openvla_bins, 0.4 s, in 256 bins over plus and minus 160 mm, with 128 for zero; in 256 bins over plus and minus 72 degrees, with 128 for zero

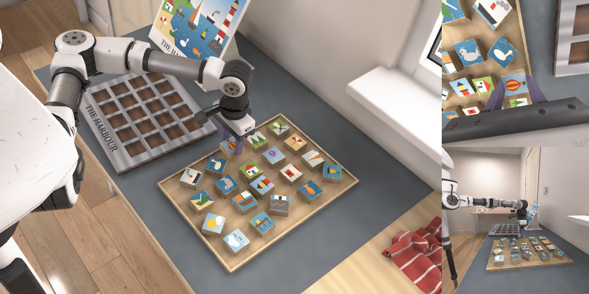R 29 -7 1218, -2 65 76, -60 -62 51, 44. Base. Camera 982, 3 -64 -76

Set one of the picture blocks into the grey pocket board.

106 94 130 128 112 109 79 128 128 128
